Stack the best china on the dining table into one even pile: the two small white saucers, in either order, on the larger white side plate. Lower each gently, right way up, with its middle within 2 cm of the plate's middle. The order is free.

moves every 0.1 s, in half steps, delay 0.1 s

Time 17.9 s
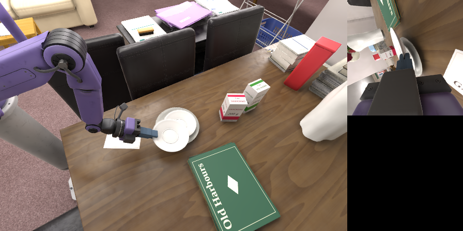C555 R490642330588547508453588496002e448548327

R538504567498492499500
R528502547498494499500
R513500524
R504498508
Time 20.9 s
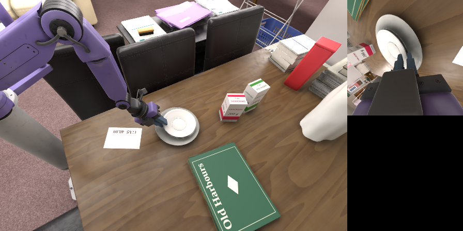C555 R495650346560579509422561488012e447539337

R465462494500500497522
R453446493500500497500
R445436490500500497540
R447436492501500496540
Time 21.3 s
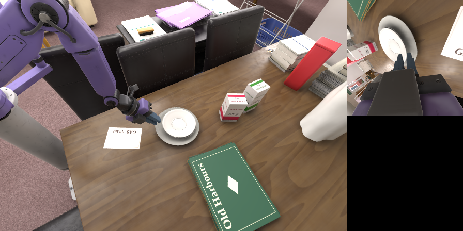C555 R487642344562578509423562488012e442531336

R451442492502500497540
R462456495501500498540
R473468496500500500540
R486484500500500500524
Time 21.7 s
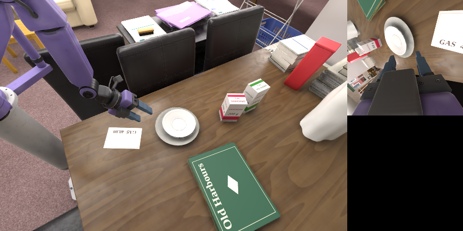C555 R476630343563577510424564489070e432519334

R496496499
hold
hold
hold
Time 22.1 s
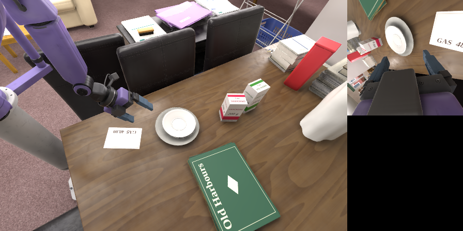C555 R475628342564577510424564489094e430517334

hold
hold
hold
hold
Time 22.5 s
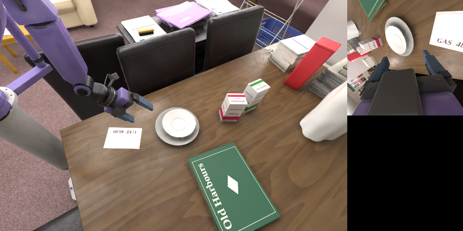C555 R475628342563577510424564489094e430517334

hold
hold
hold
hold
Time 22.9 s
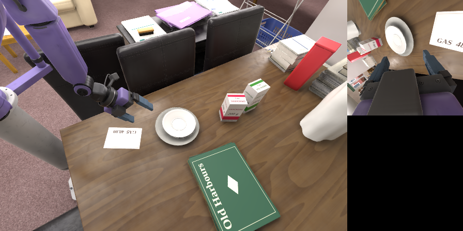C555 R475628342563577510424564489094e430517334

done
